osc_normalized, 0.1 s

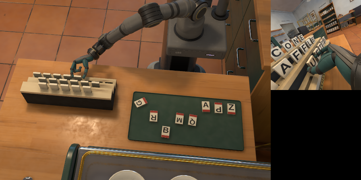R 370 -506 59, 95 -1 -30, -1 -100 1, 25, tips 13 13 105, 12 65 106, 6 37 56. Base. Camera 1170 -150 1334, -51 -6 -86, -10 100 -1

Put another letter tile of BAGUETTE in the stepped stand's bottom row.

[-0.053, 0.016, 0.039, 0.010, 0.042, 0.027, 0.37, 0.000, 0.000, 0.000, 0.000, 0.000, 0.000, 0.000, 0.000, 0.000, 0.000, 0.000, 0.000]
